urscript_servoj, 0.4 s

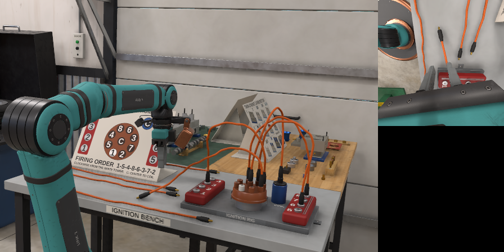R joints -2 -22 115 -2 86 73, 438 4 141, 1 -4 -100, 94 33 0, 30. Base. Camera -795 -722 539, 87 45 -18, 46 -88 5
servoj([-0.0353, -0.3770, 2.0013, -0.0407, 1.5039, 1.2723])
rq_move(186)
set_base([0.000, 0.000, 0.0000])

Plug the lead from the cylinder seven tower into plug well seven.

servoj([-0.1084, -0.3557, 2.0368, 0.0546, 1.4567, 1.5682])
